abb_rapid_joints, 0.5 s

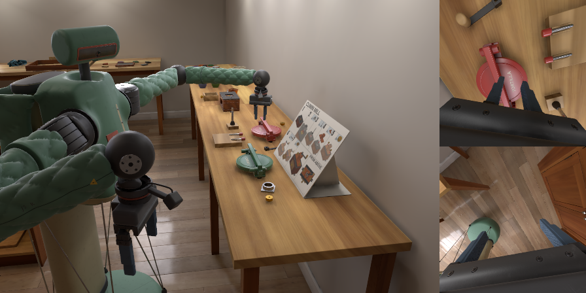R joints -55 83 77 120 97 -111 24, 494 -627 245, 0 0 -100, 0 -100 0, 110. L joints 89 85 -86 105 90 -92 99, 647 642 114, 0 0 -100, -98 18 0, 36. Torso joints 611. Base. Camera 760 -1178 717, -17 91 -39, 98 17 -1
T_ROB_R: MoveAbsJ [-55.3,82.7,77.0,119.6,97.1,-110.6,24.1], vmax, fine, tool0;
T_ROB_R: g_MoveTo 110.0;
T_ROB_L: MoveAbsJ [88.8,84.5,-85.9,104.5,90.2,-92.3,99.4], vmax, fine, tool0;
T_ROB_L: g_MoveTo 35.7;
Set_torso [611.2];
Set_base [0.0,0.0,0.0];

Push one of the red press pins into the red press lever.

T_ROB_R: MoveAbsJ [-55.3,82.8,76.9,119.5,97.1,-110.5,24.1], vmax, fine, tool0;
T_ROB_L: MoveAbsJ [85.1,91.1,-84.6,115.0,90.2,-89.9,55.5], vmax, fine, tool0;
